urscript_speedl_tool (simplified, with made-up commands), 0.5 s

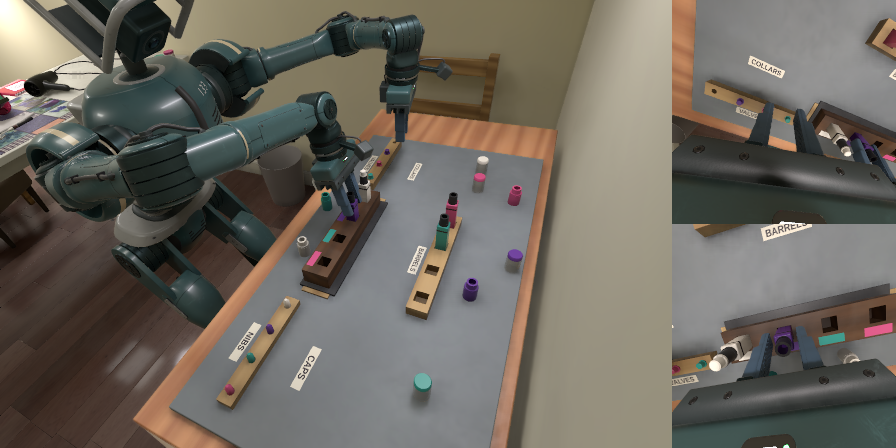R -24 515 621, 22 97 -12, -44 -1 -90, 33. L 100 455 787, 0 100 1, -28 1 -96, 28. Base. Camera 604, -7 67 74, 99 11 0

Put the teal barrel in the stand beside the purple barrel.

right: speedl(in_tool([0.016, 0.000, -0.050, 0.00, 0.00, 0.00]), a=5)
right: rq_move(179)
left: speedl(in_tool([0.000, 0.000, 0.000, 0.00, 0.00, 0.00]), a=5)
left: rq_move(190)
set_base([0.000, 0.000, 0.000])
